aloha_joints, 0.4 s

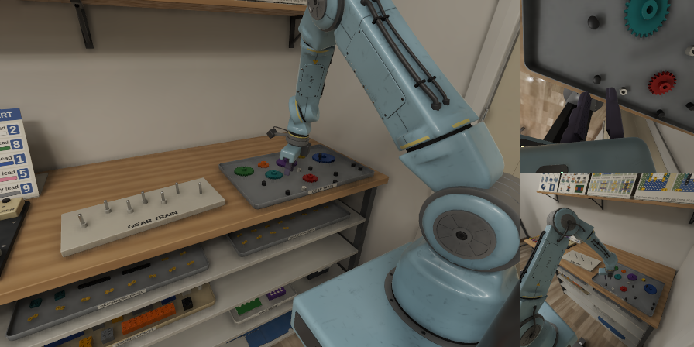R joints -11 40 -24 110 31 38 91, 563 -35 87, 11 9 -99, 60 -80 0, 24. Torso joints 523. Camera -67 413 455, 79 -42 -45, -47 -88 1
[-0.193, 0.702, -0.415, 1.921, 0.545, 0.666, 1.593, 0.33, 0.523]

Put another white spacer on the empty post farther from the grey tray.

[-0.075, 0.757, -0.404, 1.930, 0.570, 0.631, 1.506, 0.33, 0.523]
